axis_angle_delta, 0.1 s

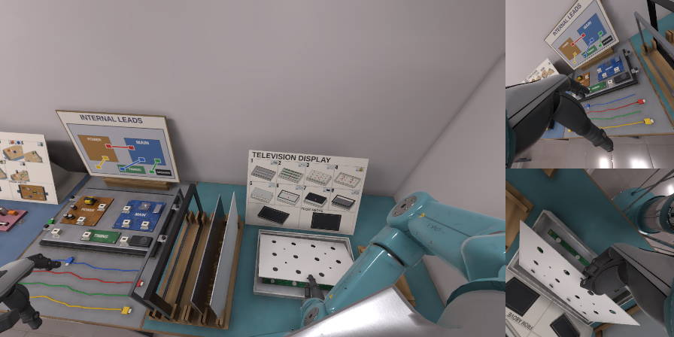R 224 -254 93, 82 -42 -38, -35 16 -92, 0, tips 15 39 124, 23 51 126, 7 50 125. L 375 347 246, 0 0 -100, -100 0 0, 96, tips 15 12 123, 21 -106 124, 4 -106 125. Base. Head -20 45. Camera 96 -28 750, 67 -25 -70, -35 -94 0

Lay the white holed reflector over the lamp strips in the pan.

right position: 0.3 0.1 -0.9; rotation: -0.03 1.00 -0.03 1.4; thumb: 0.2 1.8 -0.7; index: -0.2 -0.9 -0.4; middle: -0.1 -0.8 -0.5
left position: 0.0 0.0 0.0
base: 0.0 0.0 0.0
